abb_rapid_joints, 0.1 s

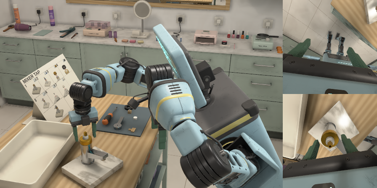R joints 140 27 -102 81 109 -91 128, 571 -154 1025, 0 0 -100, -97 -24 0, 66. L joints 162 41 -81 112 -44 109 -98, 325 168 1212, 0 0 -100, 0 -100 0, 110. Torso joints 381. Base. Camera 516 1082 1825, -13 -89 -45, -99 16 -1
T_ROB_R: MoveAbsJ [140.4,27.3,-102.4,81.3,109.0,-90.7,128.3], vmax, fine, tool0;
T_ROB_R: g_MoveTo 65.8;
T_ROB_L: MoveAbsJ [161.8,40.7,-80.8,111.7,-43.6,108.9,-98.0], vmax, fine, tool0;
T_ROB_L: g_MoveTo 110.0;
Set_torso [380.8];
Set_base [0.0,0.0,0.0];

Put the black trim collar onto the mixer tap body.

T_ROB_R: MoveAbsJ [143.6,26.5,-101.8,78.7,111.5,-93.9,126.9], vmax, fine, tool0;
T_ROB_L: MoveAbsJ [161.7,40.8,-80.8,111.8,-43.6,108.8,-98.0], vmax, fine, tool0;
Set_base [-0.1,-0.2,0.0];
